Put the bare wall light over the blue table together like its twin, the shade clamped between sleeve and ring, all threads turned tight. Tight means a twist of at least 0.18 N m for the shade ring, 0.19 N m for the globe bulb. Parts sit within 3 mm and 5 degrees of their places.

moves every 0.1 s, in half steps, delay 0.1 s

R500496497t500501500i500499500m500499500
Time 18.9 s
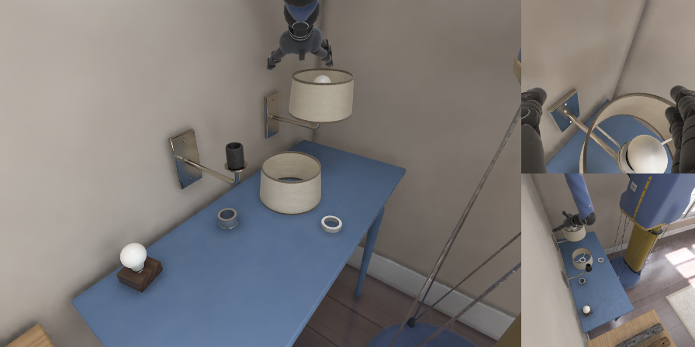C533 R522542480509556582599491495152t500408677i515590678m485590678e532398453

R496486488497496500500t500509500i500491500m500491500e506482495
R489472473492488499500t500512500i500488500m500488500e517448476
R478458454485480497500t500511499i500489499m500489499e532426482
R468454438478474495500t500508499i500490499m500490499e547424504
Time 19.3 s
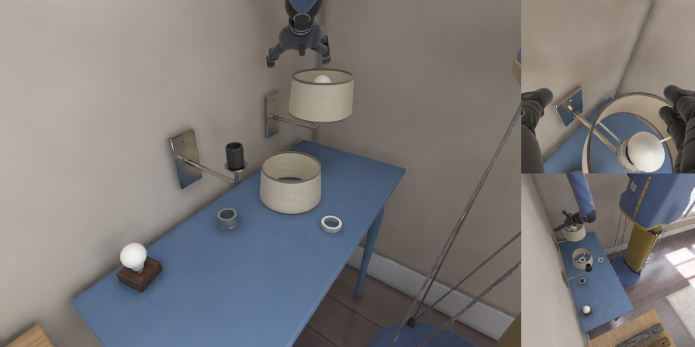C533 R519538475504561579599489504136t500420677i515578678m485578678e535388449

R459462430473470496500t500507500i500489500m500489500e551436525
R454476430473468496500t500506500i500488500m500488500e546452535
R450486428473468496500t500506500i500488500m500488500e539468538
R447490427473470496500t500507500i500488500m500488500e536490561
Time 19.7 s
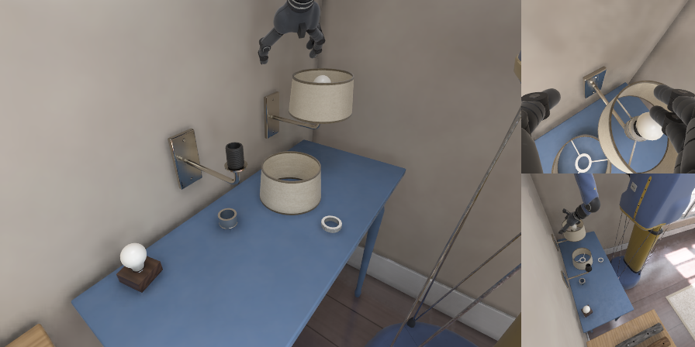C533 R510532461490574567595488527114t500428677i515564678m485564678e544377453

R453492432476474496500t500508500i500488500m500488500e531502565
R465494446480478498500t500508500i500488500m500488500e524502550
R477496465487486500500t500509500i500488500m500488500e515500529
R491496482t500509500i500495500m500495500e508504519
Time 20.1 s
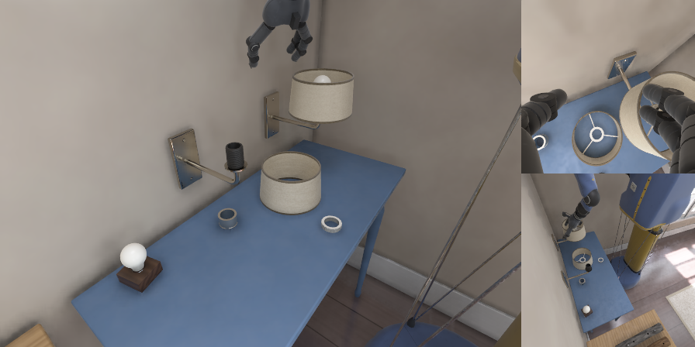C533 R502532450482582555590491543090t500438677i515550678m485550678e549376461

Rt500510500i500495500m500495500
Rt500510500i500496500m500496500
Rt500510500
Rt500503500i500497500m500497500
